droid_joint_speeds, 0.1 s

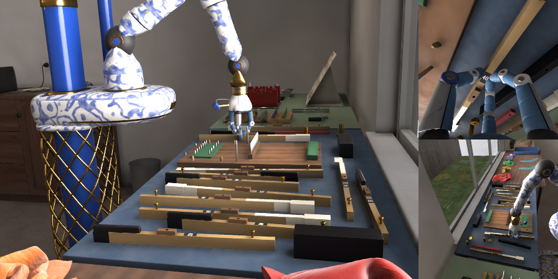R joints -9 49 -1 113 2 18 -84, 468 65 791, 0 0 -100, -3 100 0, 6, tips 0 -15 145, 6 7 142, -5 7 142. Torso joints 584. Base. Camera 715 -1439 1137, -23 95 -23, 97 22 -5

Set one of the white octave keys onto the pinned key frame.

[-0.03, -0.51, -0.07, 0.15, 0.06, 0.37, -0.08, 0.91, 0.000, 0.000, 0.000, 0.000, 0.000, 0.000, 0.000, 0.000, 0.000, 0.000, 0.000, 0.000, 0.00]
